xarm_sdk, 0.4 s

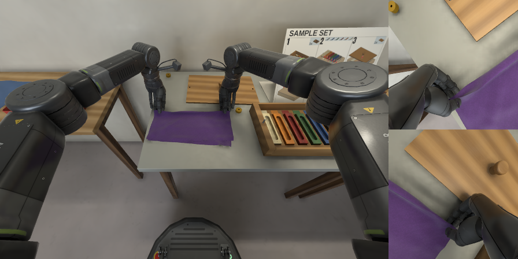R 608 -131 19, -62 -2 -79, 79 3 -62, 7, tips 15 34 124, 21 56 126, 4 55 124, -13 60 122, -28 61 110. L 609 148 19, -62 2 -79, -79 3 62, 7, tips 15 -34 124, 21 -56 126, 4 -55 124, -13 -60 123, -29 -62 110. Base. Head 0 43. Camera 160 0 470, 60 0 -80, 0 -100 0
right.set_servo_cartesian([608.4, -131.5, 19.0, -141.9, -0.2, 91.9])
right.set_gripper_position(60)
right.move_thumb(14.8, 33.8, 124.3)
right.move_index(20.8, 56.2, 126.4)
right.move_middle(4.1, 55.0, 124.0)
right.move_ring(-12.5, 59.6, 122.3)
right.move_little(-28.2, 61.1, 109.7)
left.set_servo_cartesian([609.3, 147.7, 19.0, 142.0, 0.1, -92.2])
left.set_gripper_position(64)
left.move_thumb(14.8, -33.6, 124.4)
left.move_index(21.0, -56.4, 126.3)
left.move_middle(4.2, -55.2, 123.5)
left.move_ring(-12.6, -60.4, 122.7)
left.move_little(-28.6, -61.6, 109.9)
base.move(0.0, 0.0, 0.0)
head.move(-0.1, 43.1)

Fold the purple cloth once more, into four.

right.set_servo_cartesian([608.3, -131.6, 16.9, -141.8, -0.2, 92.0])
right.set_gripper_position(235)
right.move_thumb(14.8, 29.7, 124.4)
right.move_index(20.7, 70.7, 124.3)
right.move_middle(4.2, 71.4, 125.8)
right.move_ring(-12.5, 64.9, 121.7)
right.move_little(-27.1, 66.9, 109.5)
left.set_servo_cartesian([609.3, 147.8, 17.2, 141.8, 0.1, -92.2])
left.set_gripper_position(231)
left.move_thumb(15.0, -29.2, 124.4)
left.move_index(20.9, -68.3, 124.5)
left.move_middle(3.9, -71.8, 125.2)
left.move_ring(-12.5, -64.3, 121.3)
left.move_little(-27.5, -66.7, 109.5)
base.move(0.1, -0.2, 0.0)
head.move(-0.2, 43.1)
